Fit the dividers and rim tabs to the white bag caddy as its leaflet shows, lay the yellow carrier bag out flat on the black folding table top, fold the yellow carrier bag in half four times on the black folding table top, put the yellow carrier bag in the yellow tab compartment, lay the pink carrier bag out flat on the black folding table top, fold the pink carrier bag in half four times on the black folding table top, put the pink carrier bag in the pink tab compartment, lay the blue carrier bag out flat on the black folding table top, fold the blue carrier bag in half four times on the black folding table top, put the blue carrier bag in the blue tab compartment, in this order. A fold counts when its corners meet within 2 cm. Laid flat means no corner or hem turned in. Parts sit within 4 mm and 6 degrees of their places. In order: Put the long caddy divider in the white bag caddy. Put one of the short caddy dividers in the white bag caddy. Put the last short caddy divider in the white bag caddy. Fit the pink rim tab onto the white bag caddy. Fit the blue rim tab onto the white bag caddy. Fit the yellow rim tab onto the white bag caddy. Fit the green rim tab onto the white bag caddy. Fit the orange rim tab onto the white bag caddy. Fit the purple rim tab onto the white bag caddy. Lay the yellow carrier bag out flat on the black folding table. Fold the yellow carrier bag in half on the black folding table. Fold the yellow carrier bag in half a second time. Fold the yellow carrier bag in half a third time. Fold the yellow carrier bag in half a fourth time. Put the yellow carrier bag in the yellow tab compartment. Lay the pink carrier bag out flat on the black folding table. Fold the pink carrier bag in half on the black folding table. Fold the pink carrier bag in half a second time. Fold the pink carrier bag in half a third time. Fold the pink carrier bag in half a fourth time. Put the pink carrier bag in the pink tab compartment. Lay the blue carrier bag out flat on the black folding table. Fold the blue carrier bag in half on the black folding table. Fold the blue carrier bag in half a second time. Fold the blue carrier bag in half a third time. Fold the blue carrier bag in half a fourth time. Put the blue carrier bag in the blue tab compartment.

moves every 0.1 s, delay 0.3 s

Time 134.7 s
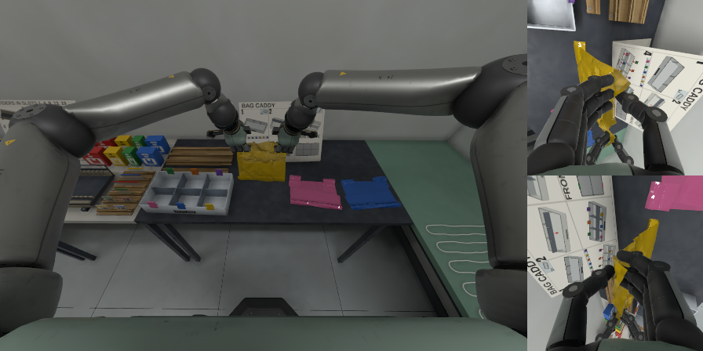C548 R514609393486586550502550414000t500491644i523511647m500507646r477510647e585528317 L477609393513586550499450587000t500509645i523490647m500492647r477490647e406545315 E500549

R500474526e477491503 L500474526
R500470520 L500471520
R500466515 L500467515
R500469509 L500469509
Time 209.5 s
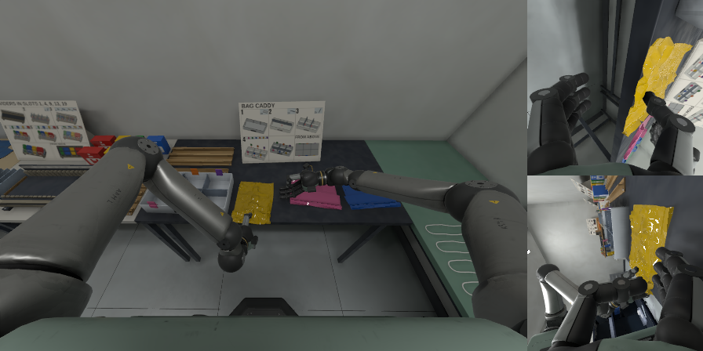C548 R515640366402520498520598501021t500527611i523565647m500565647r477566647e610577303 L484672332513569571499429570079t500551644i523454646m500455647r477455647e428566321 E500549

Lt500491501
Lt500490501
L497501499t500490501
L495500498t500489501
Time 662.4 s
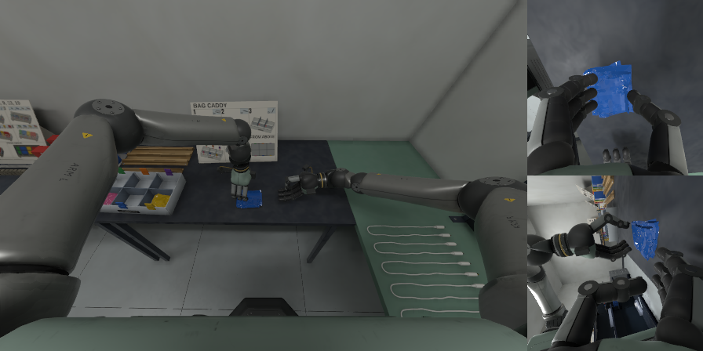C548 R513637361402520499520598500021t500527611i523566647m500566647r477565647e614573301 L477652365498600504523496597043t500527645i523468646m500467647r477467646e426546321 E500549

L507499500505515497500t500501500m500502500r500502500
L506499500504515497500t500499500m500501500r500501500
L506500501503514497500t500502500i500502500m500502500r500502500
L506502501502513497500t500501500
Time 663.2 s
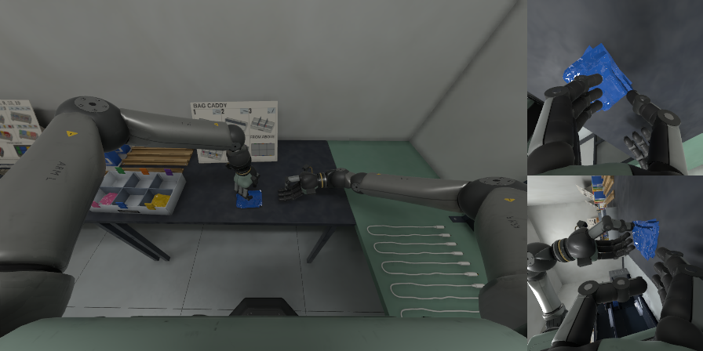C548 R513637361402520499520598500021t500527611i523566647m500566647r477565647e614573301 L484652366512598514562482577035t500527645i523474646m500474647r477474646e421544320 E500549

L499509499500501500500e505505501
L499508499e505505501
L500507499e505505501
L499508499500501500500
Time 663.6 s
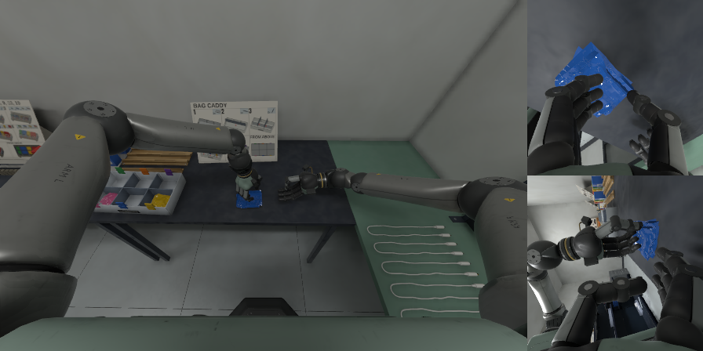C548 R513637361402520499520598500021t500527611i523566647m500566647r477565647e614573301 L485657367513598514568481571035t500527645i523474646m500474647r477474646e422547321 E500549

L499505499
hold
hold
hold
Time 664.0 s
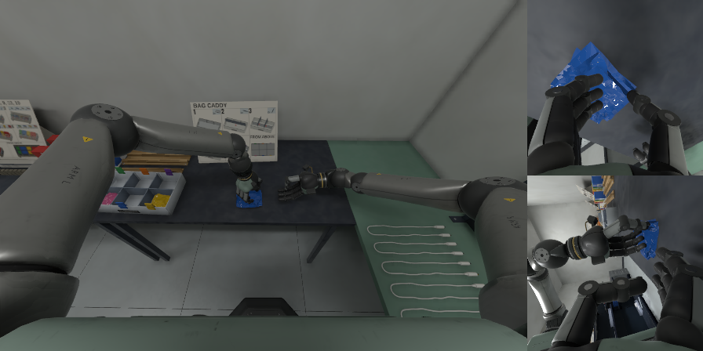C548 R513636361402520499520598500021t500527611i523566647m500566647r477565647e614573301 L485660367513598513569481570035t500527645i523474646m500475646r477475646e424548321 E500549

hold
Li500500501r500499501
L499500499
hold
L500500499501499500500
L499499497501496500500r500498500
L498499496500492499500
L497499494500487499500
L497500493500483500500
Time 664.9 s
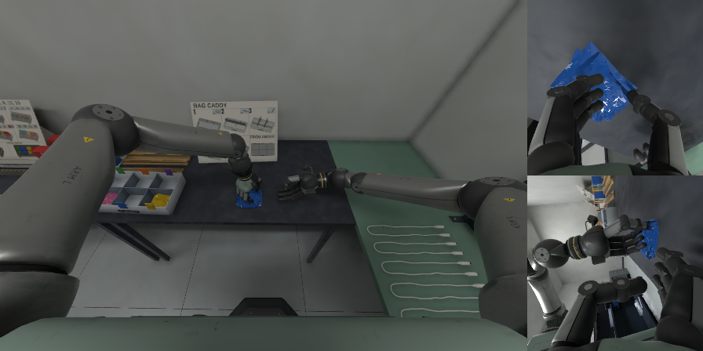C548 R513637361402520499520598500021t500527611i523566647m500566647r477565647e614573301 L485660367513598514568481570035t500527645i523475647m500475646r477475647e424548321 E500549

L497500493500482500500
L497500493500482500500i500499499
L496500493500482500500r500500501
L496501494500482500500
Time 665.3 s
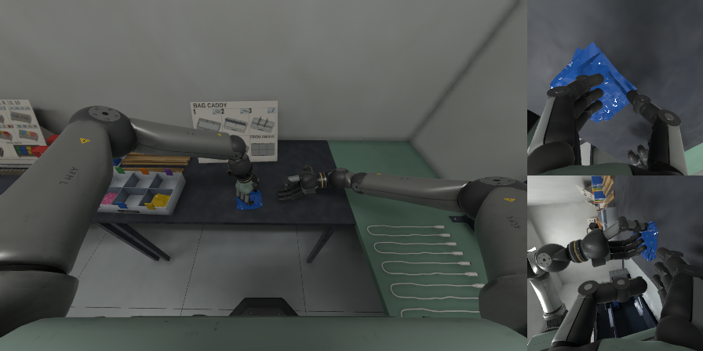C548 R513636361402520499520598500021t500527611i523566647m500566647r477565647e614573301 L485660365511598516554481582035t500527645i523475647m500475647r477474647e422549321 E500549

L496501494500482500500
L497500493500482500500r500499500
L496501492500482500500
L496501493500482501500
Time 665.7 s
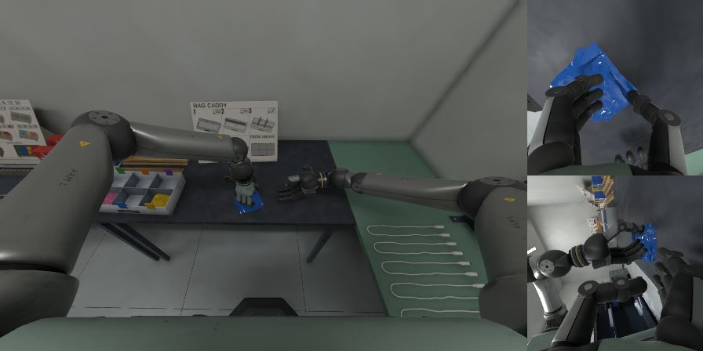C548 R513636361402520499520598500021t500527611i523566647m500566647r477565647e614573301 L483660363506598518530481594034t500527645i523474646m500475647r477475647e421551320 E500549

L496500493500482501500
L497500492501482500500m500498500
L497500492501482500500r500497500
L496500492500483500500i500500501r500497501
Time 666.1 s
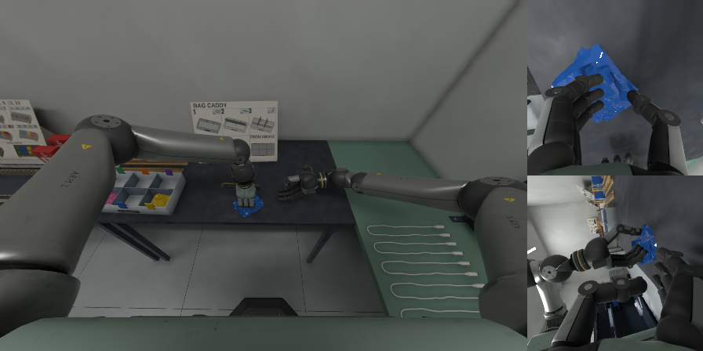C548 R513637361402520499520598500021t500527611i523566647m500566647r477565647e614573301 L482660360501598519503481598034t500527645i523474646m500476646r477476646e421553321 E500549

L497501492500482500500m500498501
L497500491500482500500
L497501491500482500500
L497501492500482500500
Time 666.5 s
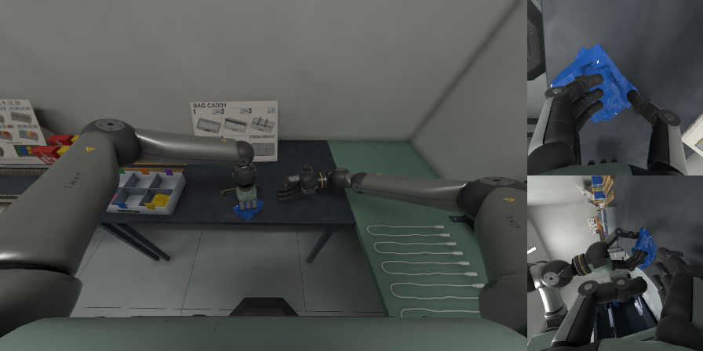C548 R513636361402520499520598500021t500527611i523566647m500566647r477565647e614573301 L480660357496598519476481595035t500527645i523474646m500475646r477475646e422555321 E500549

L497501491500482501500
L497501491500482501500i500499500
L497501492500486500500
L498500494500490500500
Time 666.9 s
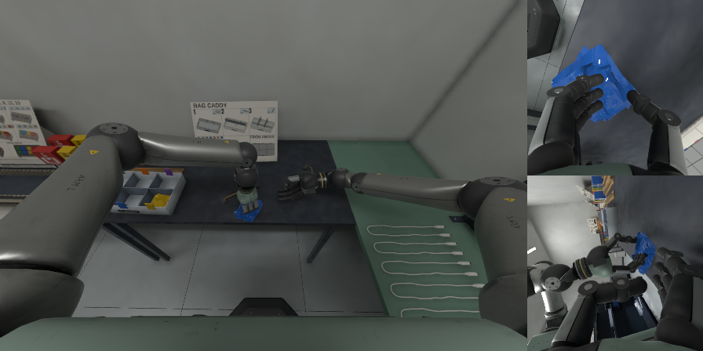C548 R513636361402520499520598500021t500527611i523566647m500566647r477565647e614573301 L479660354491598517451481585035t500527645i523475647m500475647r477475647e423558321 E500549

hold
hold
L499501499500500500500
hold
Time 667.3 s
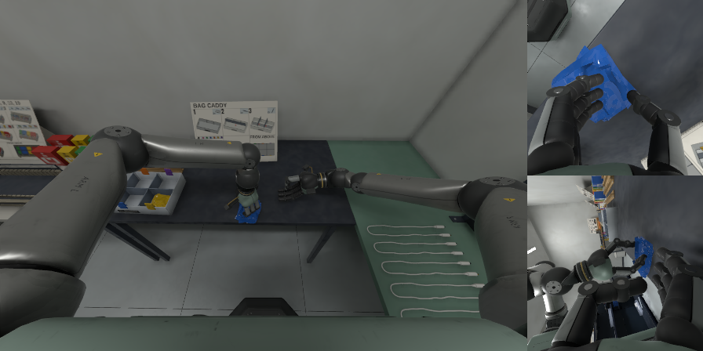C548 R513637361402520499520598500021t500527611i523566647m500566647r477565647e614573301 L479660351488598515434481572035t500527645i523475647m500475647r477474647e424559321 E500549

hold
R497499497 L499490499t500503500i500497500m500496500r500496500e502490501
R494500495 L499480499500501500500t500506500i500493500m500491500r500491500e502481502
R493500494 L500481498502507499500t500509500i500491500m500490500r500490500e494484500
R493501494 L500487494505514499500t500511500i500489500m500490500r500490500e488492498
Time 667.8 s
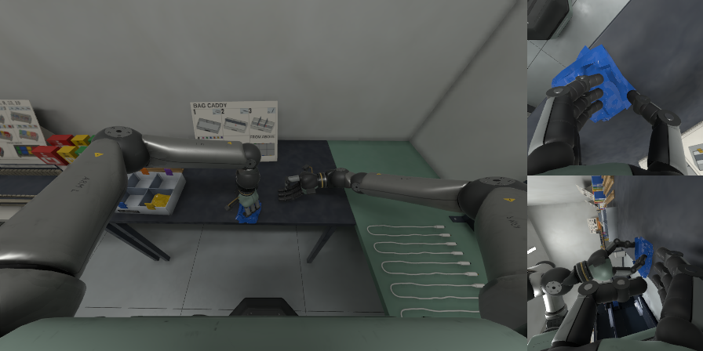C548 R513637361402520499520598500021t500527611i523566647m500566647r477565647e614573301 L479660350487598514433481571035t500527645i523475647m500474647r477474647e424560321 E500549

R493499494 L501490492506517498500t500512500i500489500m500490500r500491500
R493501493 L502493489506518498500t500513500i500488500m500490500r500490500
R493500494 L502494486506518498500m500492500
R493500494 L502494483506517498500
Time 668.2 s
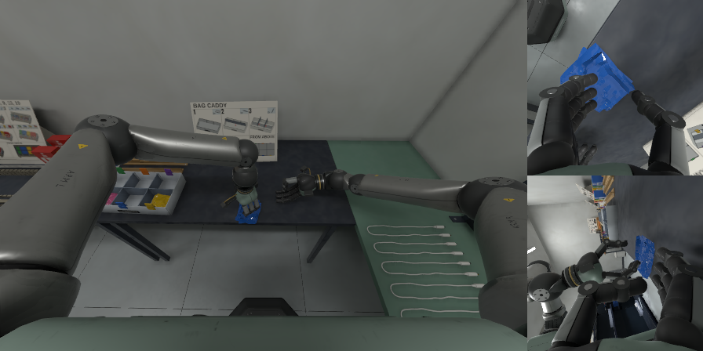C548 R511637359402520499520598500021t500527611i523566647m500566647r477565647e614573301 L479654350490598519440479577051t500534645i523466647m500465647r477465647e421553320 E500549

R493500494 L503494482506517498500
R494501495 L503495482506518498500
R494500495 L502496483506517498500
R493500494 L501497483506517497500
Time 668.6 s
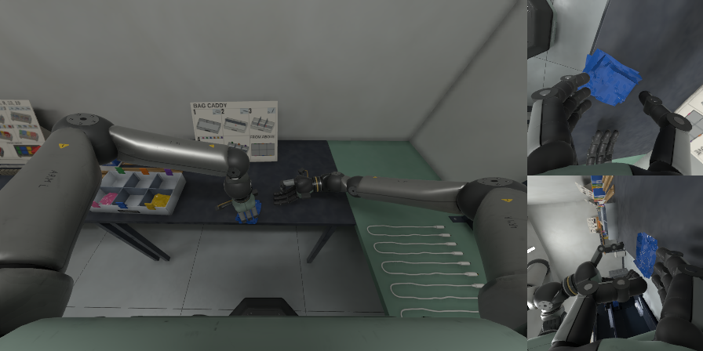C548 R508638356402520499520598500021t500527611i523566647m500566647r477565647e614574301 L480651343500595531465471589073t500546645i523455647m500455647r477456647e414551319 E500549

R493500494 L501498483506517497500e479500492
R493501494 L500500484507516498500e482501492
R494500494 L500504486511509500500e494511497
R495500495 L500510487514502501500e508519503
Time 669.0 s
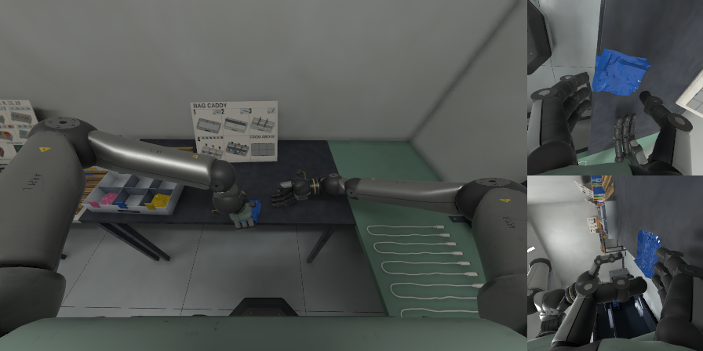C548 R505638354402520499520598500021t500527611i523566647m500566647r477565647e613574301 L482649336513592538488464592074t500547645i523455647m500455647r477455647e407552316 E500549

R497500497 L500517487516500501500e517524504
L501522487516499501500e520531505
L501527486516499501500e523535503
L500527487515499501500e525530501
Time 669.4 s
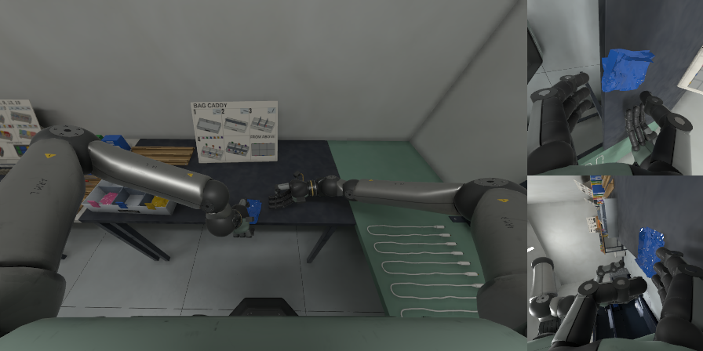C548 R503638352402520499520598500021t500527611i523566647m500566647r477565647e613574302 L482652331517584552499448585075t500547645i523455647m500455647r477455647e405555315 E500549

L499516492509499501500e517517502
hold
L500499499501500500500
hold
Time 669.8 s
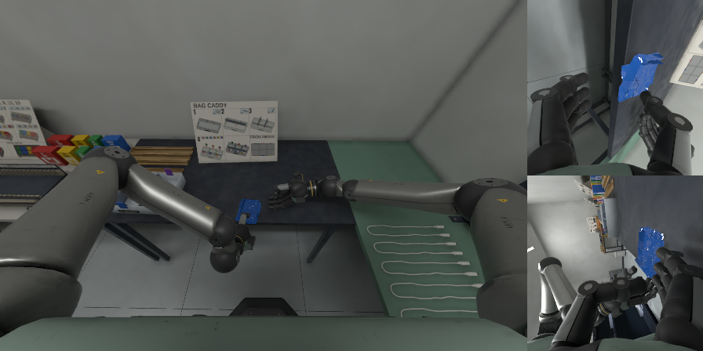C548 R503639352402520499520598500021t500527611i523566647m500566647r477565647e613574302 L482663326514571569500431572075t500547645i523455647m500455647r477455647e414569316 E500549

L500499499
L500499500
L498501506
L497503511500499501500
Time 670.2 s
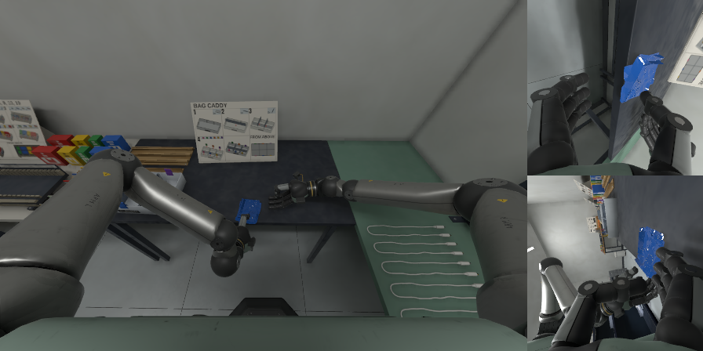C548 R503639352402520499520598500021t500527611i523566647m500566647r477565647e613575302 L482664326514570570499429571075t500547645i523455647m500455647r477455647e416571317 E500549

L497506511
L497511507
L498512503
L499511500
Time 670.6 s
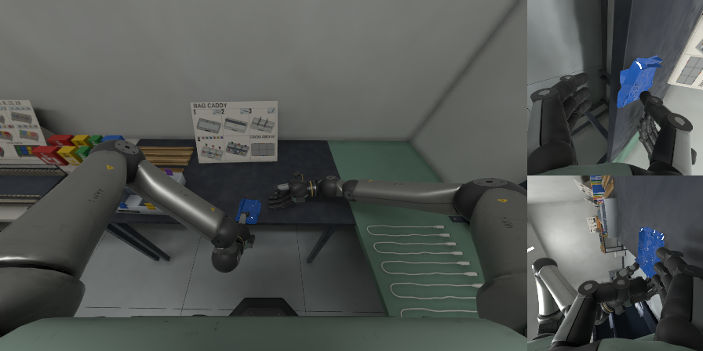C548 R503639352402520499520598500021t500527611i523566647m500566647r477565647e613575302 L481665330513570570499429571075t500547645i523455647m500455647r477455647e419566319 E500549

L500509499
L499508499
hold
L499502499
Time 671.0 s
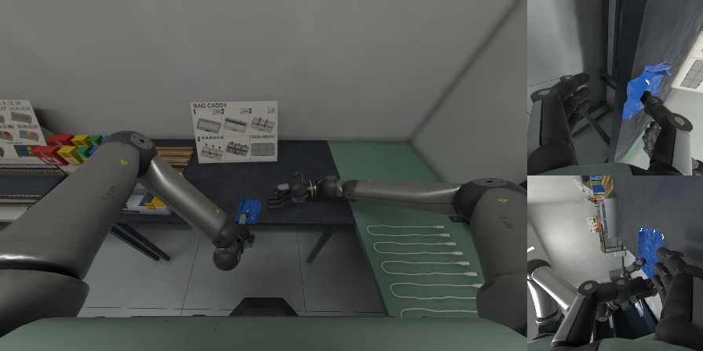C548 R503639352402520499520598500021t500527611i523566647m500566647r477565647e613575302 L481670332513570570500429571075t500547645i523455647m500455647r477455647e426562321 E500549

hold
Lt500497501
Lt500496501
L502501498t500495501
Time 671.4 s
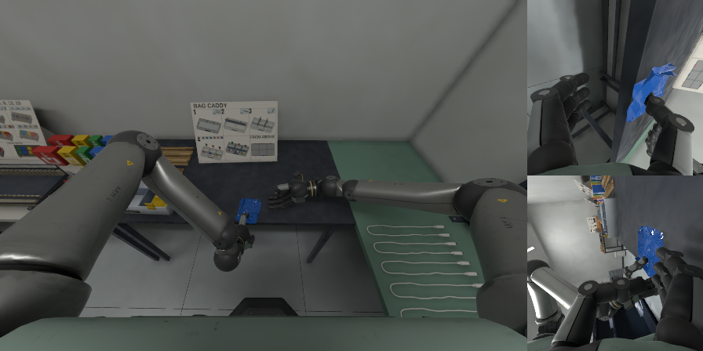C548 R503639352402520499520598500021t500527611i523566647m500566647r477565647e613575302 L481672332513570571500429570078t500550645i523455647m500455647r477455647e429562321 E500549

L505501498t500494500
L505501495t500493500
L503501491
L502501488t500492500
L501500488t500491500
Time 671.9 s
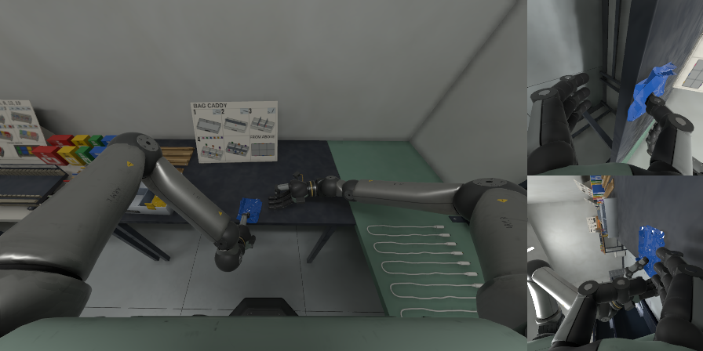C548 R503639352402520499520598500021t500527611i523566647m500566647r477565647e613575302 L482672332513570571499429570078t500551645i523455647m500455647r477455647e429564321 E500549

hold
Lt500491500
Lt500491500
hold
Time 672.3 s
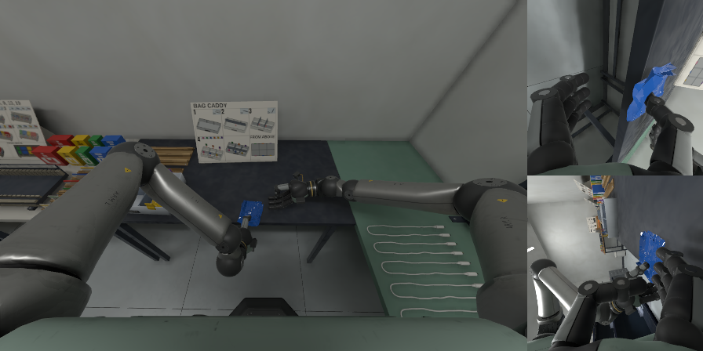C548 R503639352402520499520598500021t500527611i523566647m500566647r477565647e613575302 L483672328513570571499429570078t500550645i523455647m500455647r477455647e425569320 E500549

R497499499 L499500498t500495500i500502500m500501500r500501500
R489502500 L499492505t500498500i500505500m500505500r500505500
R480505501 L498485513t500499500i500509500m500508500r500508500
R479506501 L498486519t500501500i500511500m500511500r500511500
R483506500 L500491518i500512500m500512500r500512500
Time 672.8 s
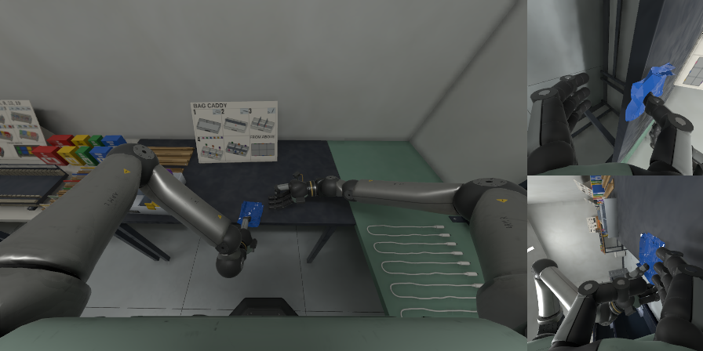C548 R502639352402520499520598500021t500527611i523566647m500566647r477565647e613575302 L483671328513570571499429570076t500548645i523455647m500455647r477455647e425569319 E500549

R488507499 L501494509i500512500m500512500r500512500
R493507499 L500495499i500512500m500512500r500512500
R496507499 L499495495i500512500m500512500r500512500
R498508499 L499495495i500499500m500512500r500512500
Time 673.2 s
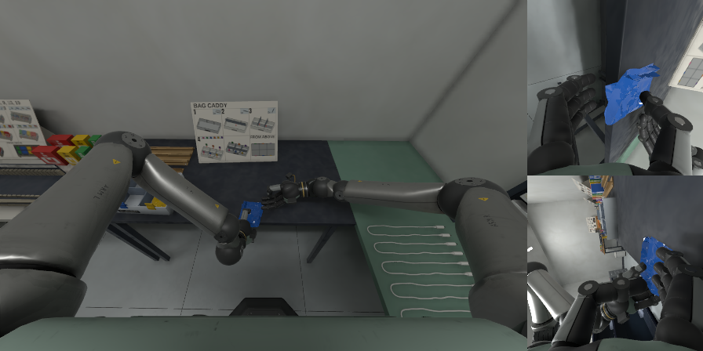C548 R495641353402520499520598500021t500527611i523566647m500566647r477565647e608578305 L483666335513570570499429571064t500547645i523465647m500465647r477465647e424561320 E500549

R498509499 L500495495t500498500i500501499m500500499r500500499
R499508499 L500495495t500492500i500503499m500501499r500501499
R499504499 L500497496t500490500i500506499m500500499r500500499
R500502499 L500500496t500499500i500501500m500502500r500502500
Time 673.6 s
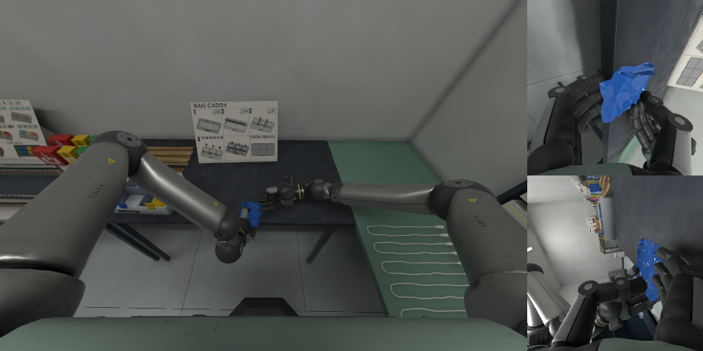C548 R493645353402520499520598500021t500527611i523566647m500566647r477565647e605580305 L483665335513570570499430571051t500547645i523476647m500479647r477479647e422562320 E500549

Lt500499500i500502500m500504500r500504500
Ri500502500 L500499498t500497500i500504500m500504500r500504500
Ri500503499 Lt500492500m500504500r500504500
Ri500504499 Lt500489500i500504500m500504500r500503500
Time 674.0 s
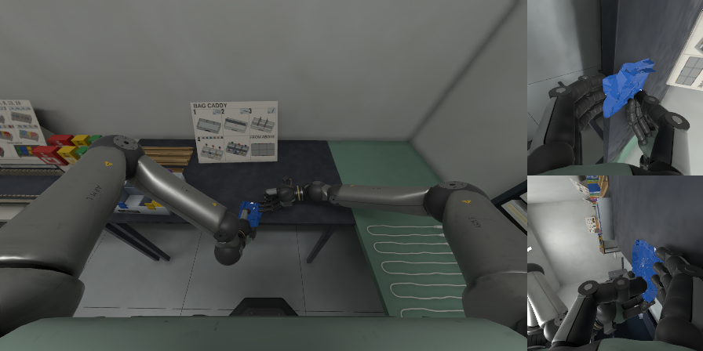C548 R492647353402520499520598500020t500527611i523565647m500564647r477564647e604582305 L483664333513570570500430571044t500541645i523478646m500479646r477480646e420564319 E500549

Ri500505498 Lt500488500i500504500
Ri500506498 Lt500488500
Ri500507498 Lt500488500i500503500
Ri500508498 Lt500488500
